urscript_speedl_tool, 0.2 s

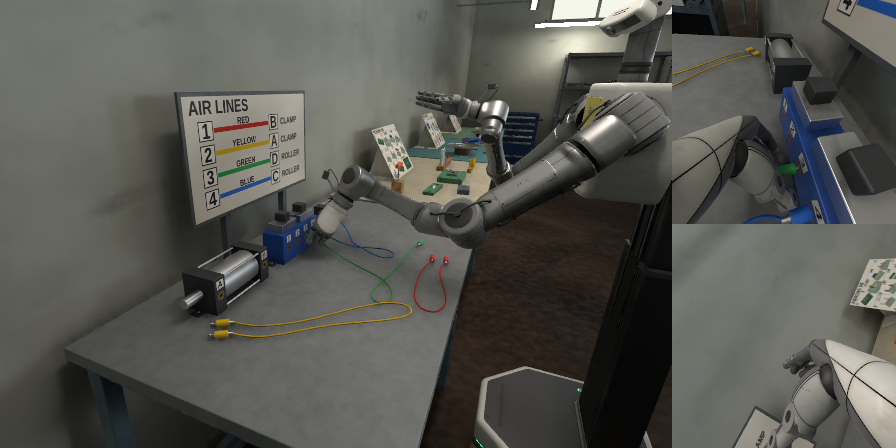R 324 34 1386, -94 -17 -29, -28 -3 96, 104, tips 9 -10 133, 25 112 135, 7 113 135, -11 113 131. L -71 449 1091, -41 76 50, 35 -37 86, 5, tips 17 -35 122, 18 -66 124, 7 -47 76, -11 -43 69. Base. Camera 490, 0 35 94, 100 -1 0

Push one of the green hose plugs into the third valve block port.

speedl(in_tool([0.000, 0.000, 0.000, 0.00, 0.00, 0.00]), a=5) # right
rq_move(0) # right
set_thumb([0.000, 0.000, 0.000]) # right
set_index([0.000, 0.000, 0.000]) # right
set_middle([0.000, 0.000, 0.000]) # right
set_ring([0.000, 0.000, 0.000]) # right
speedl(in_tool([-0.043, -0.001, -0.022, 0.00, 0.00, 0.00]), a=5) # left
rq_move(235) # left
set_thumb([0.000, 0.000, 0.000]) # left
set_index([0.000, 0.000, 0.000]) # left
set_middle([0.000, -0.001, 0.006]) # left
set_ring([0.000, 0.000, 0.000]) # left
set_base([0.000, 0.000, 0.00])
